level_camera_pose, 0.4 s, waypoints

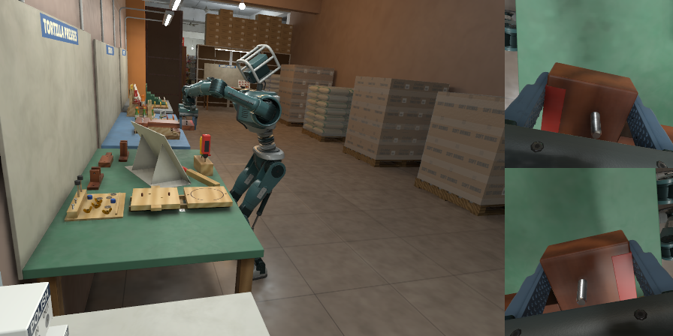R -412 369 2162, -2 100 -1, 97 2 24, 75. L -369 370 1992, -2 100 0, -97 -2 -24, 75. Base. Camera 1387, 2 29 96, 100 -8 0
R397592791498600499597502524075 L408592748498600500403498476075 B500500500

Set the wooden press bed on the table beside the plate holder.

R402566786497600499597503525065 L413566743494600499403494476065 B500501500
